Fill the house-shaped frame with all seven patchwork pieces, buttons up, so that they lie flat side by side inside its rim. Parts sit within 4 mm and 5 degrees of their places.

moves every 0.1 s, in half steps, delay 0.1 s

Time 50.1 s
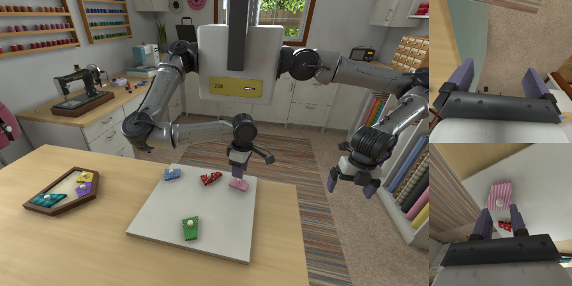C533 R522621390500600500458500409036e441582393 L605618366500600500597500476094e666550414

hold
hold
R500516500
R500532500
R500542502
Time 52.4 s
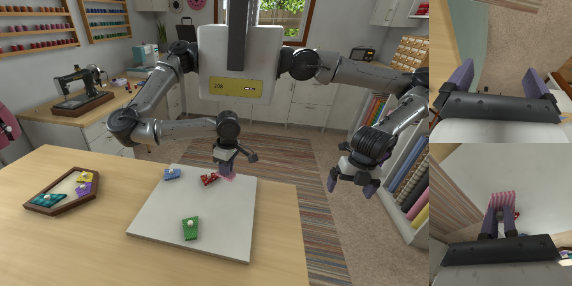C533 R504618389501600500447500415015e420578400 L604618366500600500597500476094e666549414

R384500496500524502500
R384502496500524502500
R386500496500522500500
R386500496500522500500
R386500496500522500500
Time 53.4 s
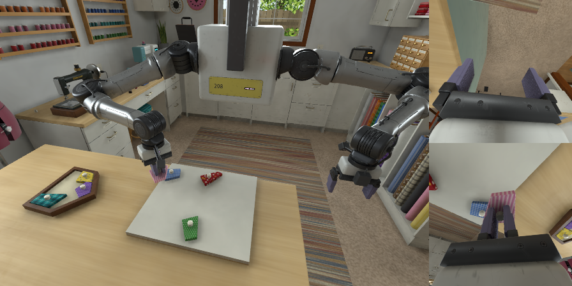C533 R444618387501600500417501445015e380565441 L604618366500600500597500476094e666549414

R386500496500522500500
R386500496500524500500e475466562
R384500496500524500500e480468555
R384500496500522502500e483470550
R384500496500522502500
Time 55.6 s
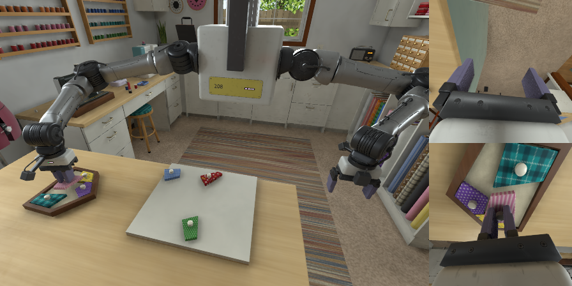C533 R369625384500600500400500494015e373556462 L604618366500600500597500476094e666550414

R502526500
R500522500
R500518500
R500514500
R500512500
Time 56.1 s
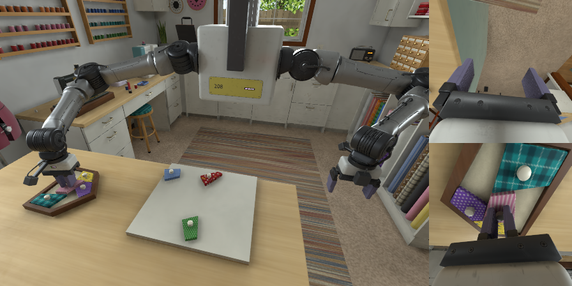C533 R369631384500600499400500495015e373558461 L604618366500600500597500476094e666550414

R500510500500500500500
hold
R500504500
hold
hold
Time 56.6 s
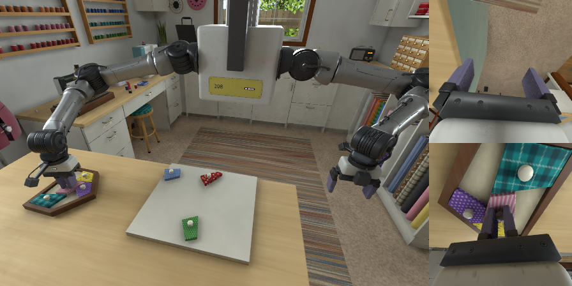C533 R369632384500600499400500495015e373558461 L604618366500600500597500476094e666550414

R502504500500500500515
hold
hold
hold
hold
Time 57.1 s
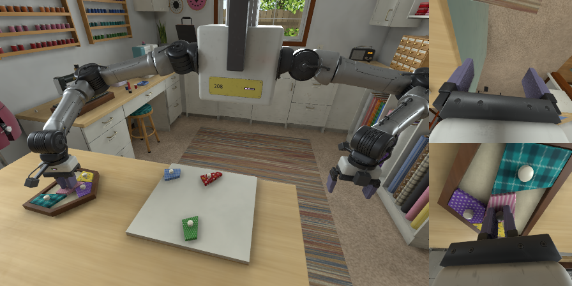C533 R369633384500600500400500495023e373558461 L604618366500600500597500476094e666550414

hold
R498496500
R500488500
R502476500
R508458502
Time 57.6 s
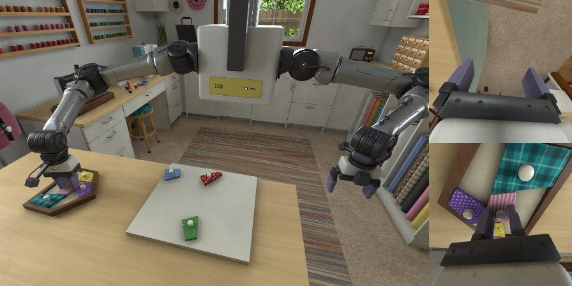C533 R369631384500600499400500495030e373557461 L605618366500600500597500476094e666550414

R520446504
R547444510
R576450516500498500507
R598464521
R608480521e498492508
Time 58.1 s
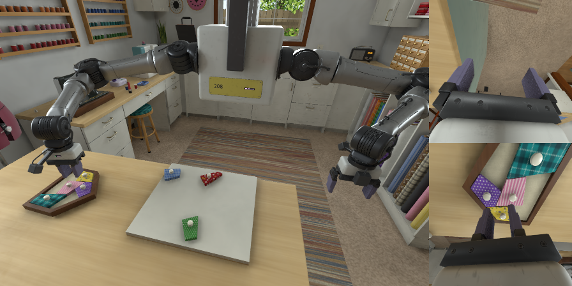C533 R381618386500600499400499494030e372553466 L604618366500600500597500476094e666550414

R610492521e499494496
R610498521e500502490
R610502521502498498500
R612502522
R612502522
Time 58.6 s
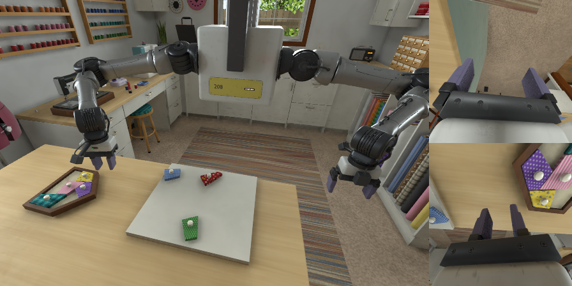C533 R409616392500600500400500493037e372554463 L604618366500600500597500476094e667550414

R610502521
R610502521500498500500
R612502522
R610506521500498498500
R606512520
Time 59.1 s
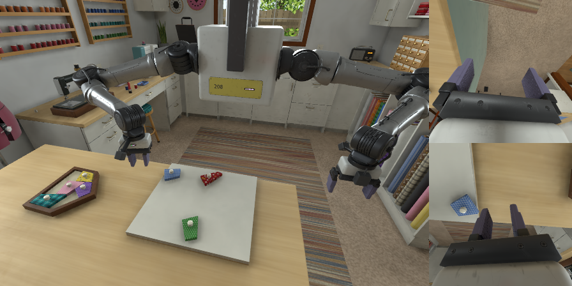C533 R437617398499600499400499492037e377563450 L604618366500600500597500476094e667550414

R594518518
R577520514e534538446
R549518510e524524464
R525512505500498500500
hold
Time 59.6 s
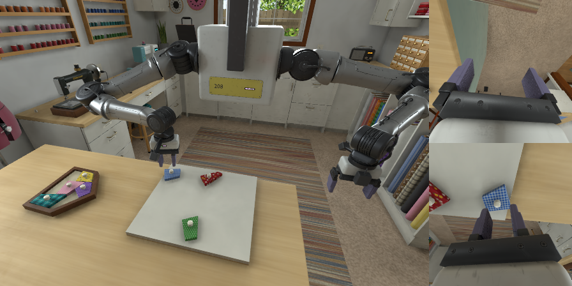C533 R457621402500600500400500492037e384572438 L605618366500600500597500476094e666550414

hold
hold
R500500500
R500502500
R500516500
R500530500
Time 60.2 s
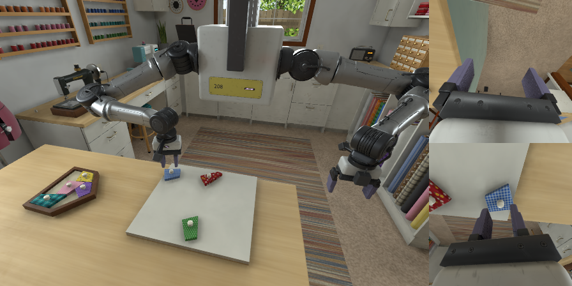C533 R457622402500600500400500491037e384573438 L604618366500600500597500476094e666550414

R500538500
R500538500500500500473
R500530500
R500522500
hold
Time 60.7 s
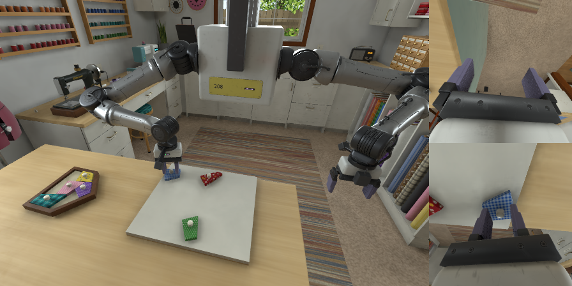C533 R457631402500600500400500491031e385576440 L604618366500600500597500476094e666550414

hold
R500500500
hold
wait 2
R500490500
R500476500
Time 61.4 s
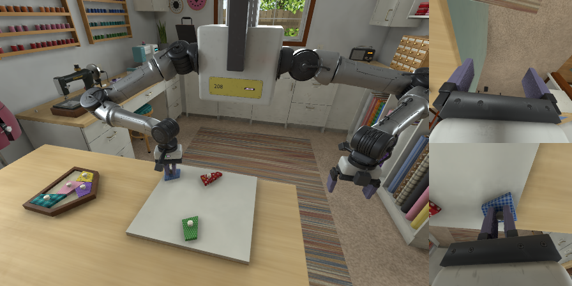C533 R457631402500600500400500491015e385576440 L604618366500600500597500476094e666550414

R492460500500496500500
R478452499500492500500
R447450499500480500500
R417456497500470500500
R394472498502462500500
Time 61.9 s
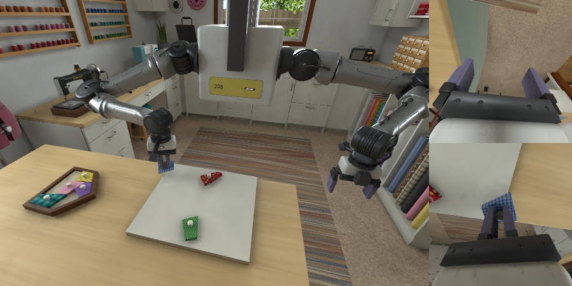C533 R448619402500600499402500478015e379566446 L605618366500600500597500476094e666550414

R386488496502458500500
R386496496500456500500
R384498496498456500500
R382500497500456500500
R382500497500454502500
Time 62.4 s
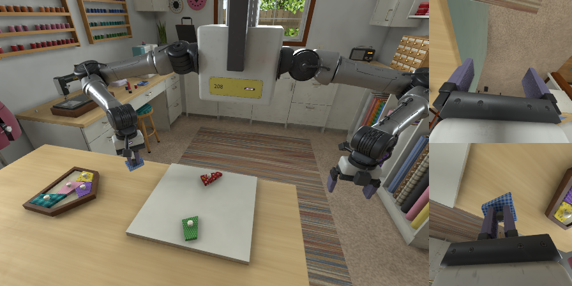C533 R418618401501600500418501443015e372554466 L604618366500600500597500476094e667550414

R384500496500454502500
R384500496500456500500
R384500498500456500500
R384500498500454500500
R384502498500454502500
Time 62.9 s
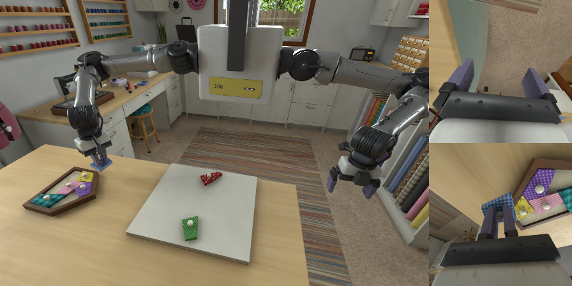C533 R388618400501600500447501415015e371548476 L604618366500600500597500476094e667550414

R386504496500456502500
R398512497500462502500e499494496
R415520498500466500500
R444526496500476500500
R469528500500486500500
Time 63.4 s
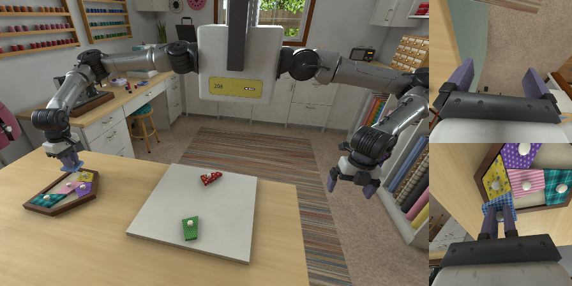C533 R364622399501600500475500403015e371548475 L604618366500600500597500476094e666550414

R488524499
R496516499
R500508500
R502504500
hold
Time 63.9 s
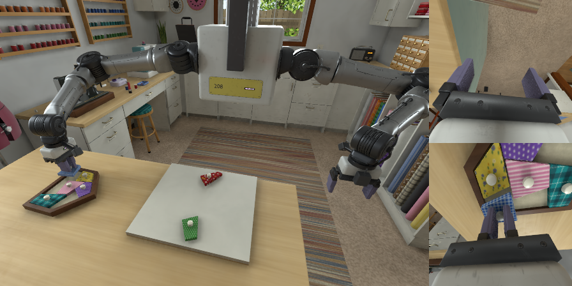C533 R362625398500600500478500402015e371549474 L604618366500600500597500476094e666550414

hold
R500510500
R500522500
R500526500
R500522498
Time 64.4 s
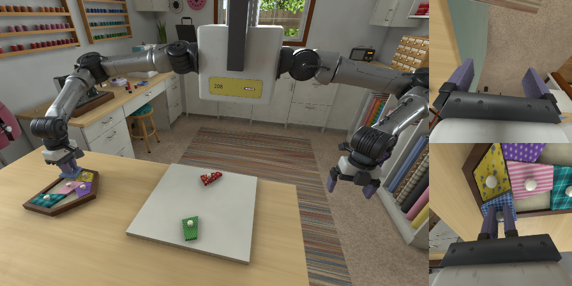C533 R362629399501600500478500402015e371550473 L605618366500600500597500476094e666550414

R500518498
R500516500
R500510500
R500506500
hold
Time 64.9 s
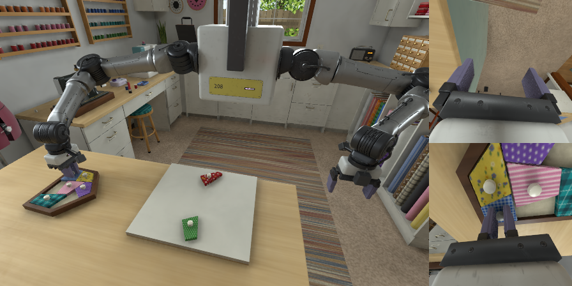C533 R362632398500600500478500402015e371552472 L604618366500600500597500476094e666550414

hold
R500502500500500500515
hold
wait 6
R500500500
hold
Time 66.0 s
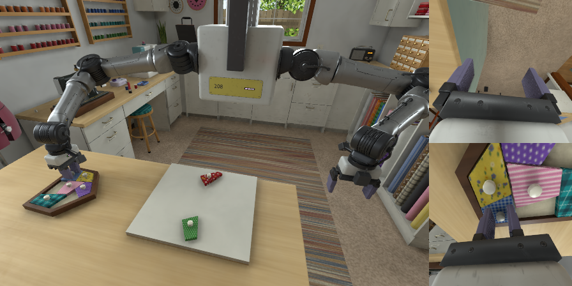C533 R362633398500600500478500402030e371552472 L604618366500600500597500476094e666550414

R498498500
R500488500
R502474500
R508458500
R520448500500498500500
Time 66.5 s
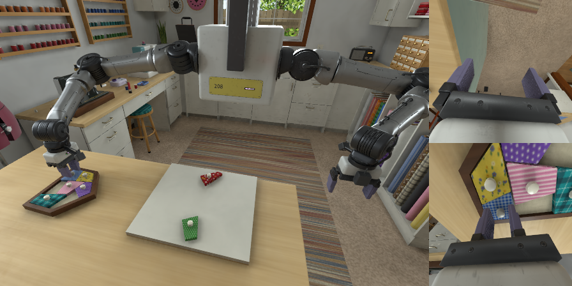C533 R363628398500600500478500402030e371550473 L604618366500600500597500476094e666550414

R551444499500496500500
R584448497500494500507
R607464496500492500500
R615480498500492500500
R617492498500492498500
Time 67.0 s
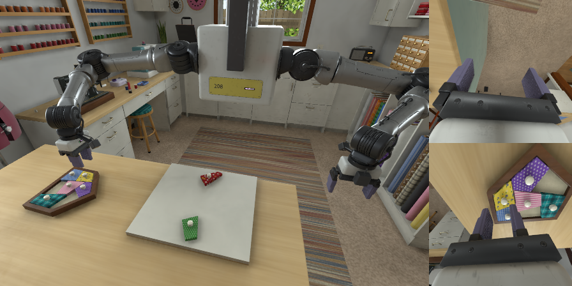C533 R384617398500600500483499401037e371547476 L604618366500600500597500476094e666550414

R619498497500492498500
R619502497500492498500e502518460
R619502497500492500500e505520450
R619500497500492500500e507522440
R619500499500492500500
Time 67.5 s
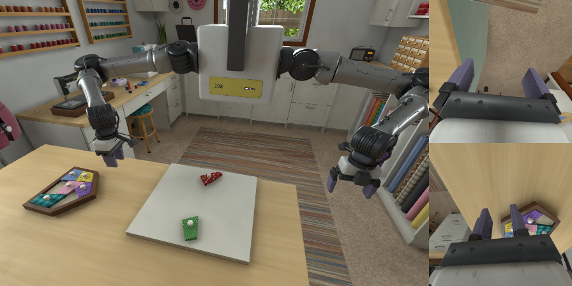C533 R415616398500600499490499400037e372552465 L604618366500600500597500476094e666550414

R617500498500492498500
R617500498500492498500
R619500497500492500500
R619502497500492500500
R619502497502492498500
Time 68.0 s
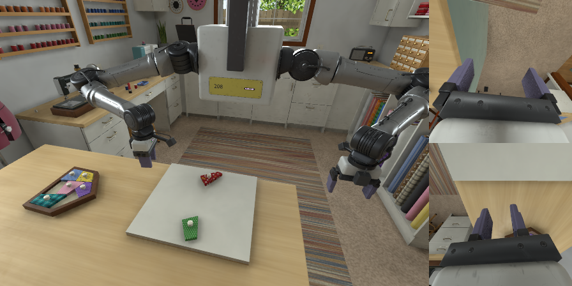C533 R445616397500600499497499400037e378562444 L604618366500600500597500476094e666550414

R617500498502492498500e556540397
R617500498500492500500e567538396
R617502496500492500500
R619508499500492500500
R615512498500492500500
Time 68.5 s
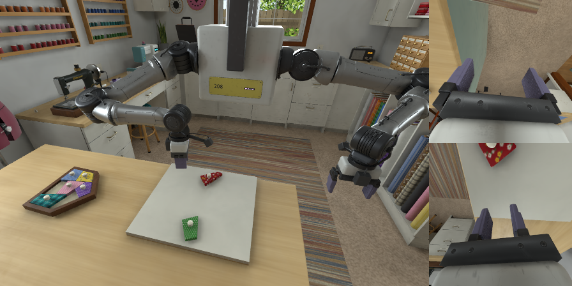C533 R476617397500600500504500400037e397574418 L604618366500600500597500476094e666550414

R602516499500492500500
R582518499
R551516499498496498500
R527512500
R508506500
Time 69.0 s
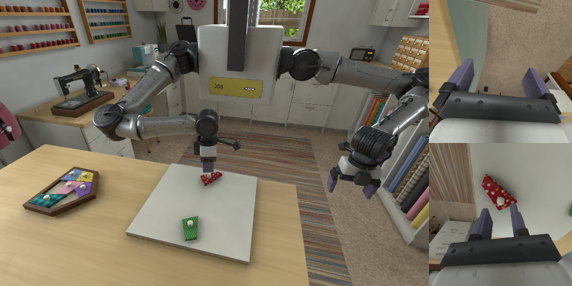C533 R494621397500600500509500400037e413581407 L605618366500600500597500476094e666550414

R502502500500500500500
hold
hold
R498516500
R498532500
R500542500
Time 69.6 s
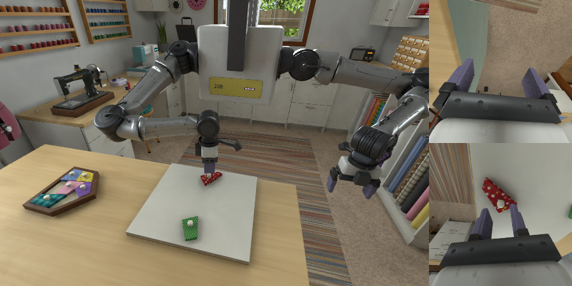C533 R494623397500600500509500400037e413582407 L604618366500600500597500476094e666550414

R500538500500500500473
R500530500
R500522500
hold
hold
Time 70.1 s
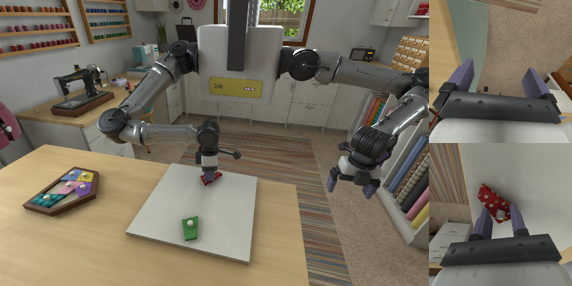C533 R494631397500600500509500400032e413585409 L604618366500600500597500476094e666550414

hold
hold
hold
hold
R500490500
R498476500500502500500
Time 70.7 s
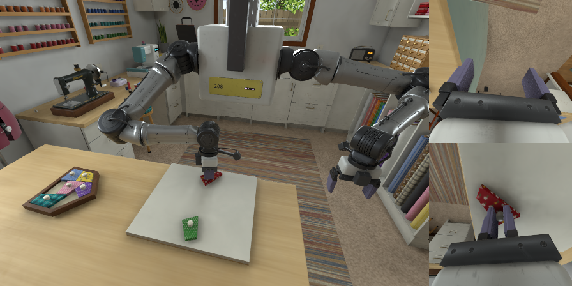C533 R494631397500600500509500400015e413585409 L604618366500600500597500476094e666550414

R493460496500506500500
R481452494500514500500
R451450490500532500500
R423456486502550500500
R404472480502564500500
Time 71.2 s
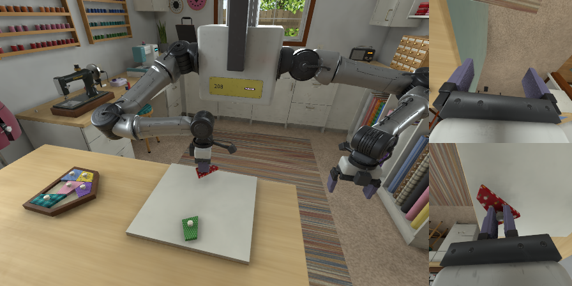C533 R485619395500600500487500401015e405579412 L605618366500600500597500476094e666550414

R396488478500570500500
R394496478500572502500
R394500478500572502500
R394500478500570500500
R392500477500570500500
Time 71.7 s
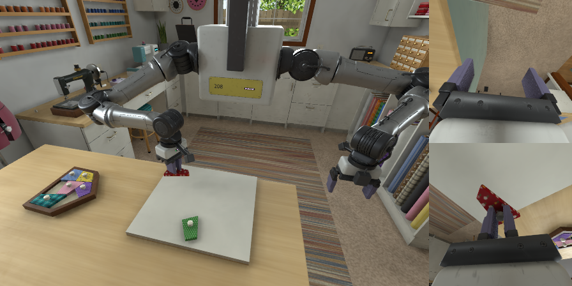C533 R458618389500600500431500428015e388574431 L605618366500600500597500476094e667550414

R392500477500572500500e458470565
R395500476500572502500e463470558
R395500476500572502500e471472551
R394500478500570500500
R394500478500570500500
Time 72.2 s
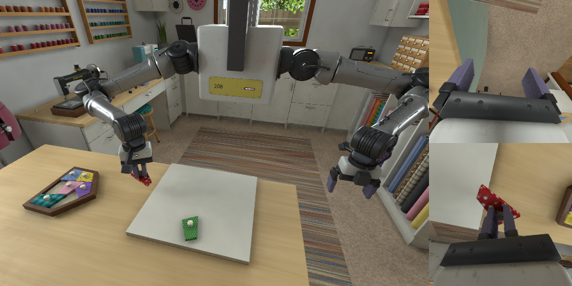C533 R431618382500600500401500484015e379567446 L604618366500600500597500476094e666549414

R394500478500572502500
R394500478500572502500
R394500478498572502500
R394500478500570500500
R394500478500570500500
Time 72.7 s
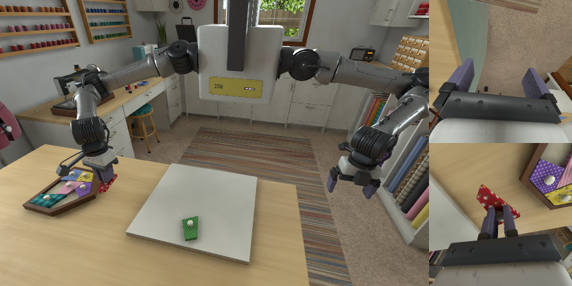C533 R406618377500600500409500541015e376564452 L604618366500600500597500476094e666550414

R395502476500570502500
R396504478500570502500
R408512479500562502500
R422520481500552502500
R450526487500536502500
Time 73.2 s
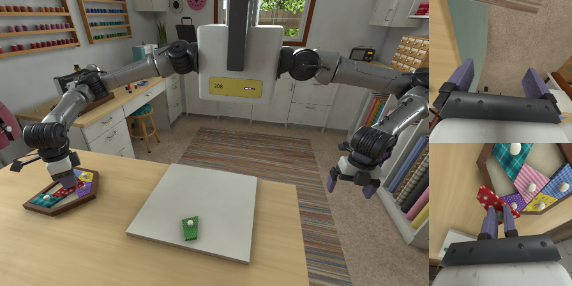C533 R378620371500600500452500588015e376564452 L604618366500600500597500476094e666550414

R473528494500520500500
R490524498
R498518500
R500508500500500502500
hold
